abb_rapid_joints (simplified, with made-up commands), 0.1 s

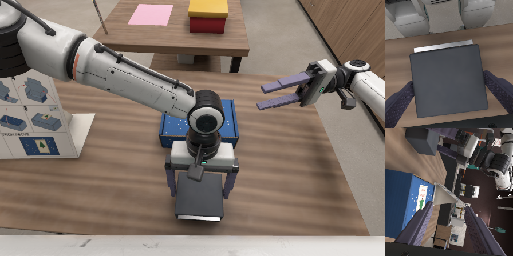R joints 56 39 -54 43 142 -103 -13, 502 -201 187, -22 97 -14, -4 13 99, 60. L joints 96 5 -116 103 107 -64 87, 279 -19 59, -26 1 -97, 5 100 0, 128. Torso joints 372. Base. Head 0 55. Camera 142 0 550, 57 0 -82, 0 -100 0
T_ROB_R: MoveAbsJ [56.2,38.8,-54.1,42.6,142.4,-102.8,-13.0], v10, fine, tool0;
T_ROB_R: g_MoveTo 60.0;
T_ROB_L: MoveAbsJ [96.0,4.6,-115.8,103.1,107.1,-63.9,86.8], v10, fine, tool0;
T_ROB_L: g_MoveTo 128.0;
Set_torso [372.1];
Set_base [0.0,0.0,0.0];
Set_head [0.1,54.9];

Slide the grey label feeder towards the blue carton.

T_ROB_R: MoveAbsJ [56.2,38.8,-54.1,42.7,142.5,-102.8,-12.9], v10, fine, tool0;
T_ROB_L: MoveAbsJ [96.0,4.7,-115.8,103.3,107.0,-63.9,86.9], v30, fine, tool0;
